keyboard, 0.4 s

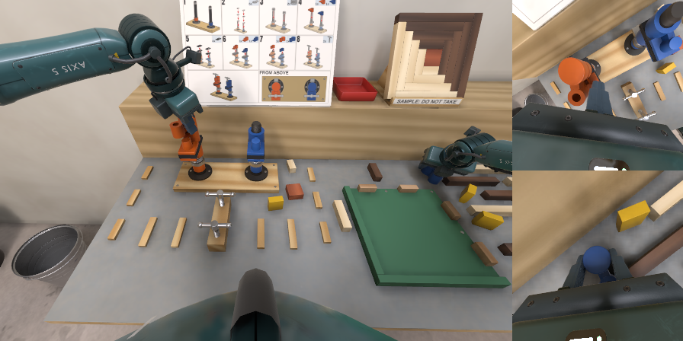R 577 482 512, 28 80 53, 88 0 -47, 43. L -158 286 446, 8 95 30, 73 15 -67, 0. Base. Head 0 44. Camera 501, 0 69 72, 100 0 0

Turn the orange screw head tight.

R> a33 r61 s6 q1 x9 L> a61 f1 w22
